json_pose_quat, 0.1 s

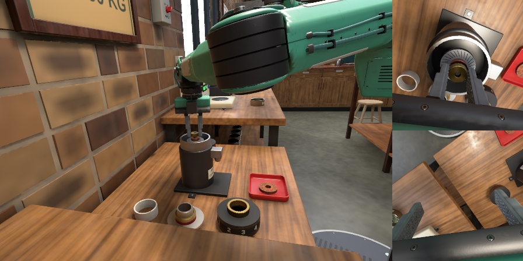R 424 20 467, 0 0 -100, 0 100 0, 110. L 547 376 196, 0 0 -100, -83 -55 0, 27. Camera 119 901 429, 59 -74 -32, -79 -61 -6
{"right": {"position": [0.424, 0.020, 0.467], "rotation": [0.001, 0.000, -1.000, 0.001], "gripper": 0.110}, "left": {"position": [0.547, 0.376, 0.196], "rotation": [0.001, -0.881, 0.472, -0.002], "gripper": 0.027}}

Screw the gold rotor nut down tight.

{"right": {"position": [0.424, 0.019, 0.467], "rotation": [0.001, 0.000, -1.000, 0.000]}, "left": {"position": [0.547, 0.375, 0.196], "rotation": [0.000, -0.871, 0.492, -0.002], "gripper": 0.000}}
